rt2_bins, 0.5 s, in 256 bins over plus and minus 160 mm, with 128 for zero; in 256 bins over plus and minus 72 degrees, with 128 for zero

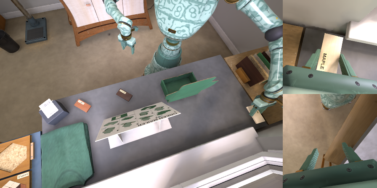R 406 -221 137, 0 0 -100, 7 100 0, 70. L 427 709 101, 32 31 -89, 69 -72 0, 54. Base. Camera 925 161 872, -33 -17 -93, -47 88 0

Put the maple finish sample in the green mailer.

0 128 128 128 128 128 128 93 88 48 156 128 128 159 153 128 128 128
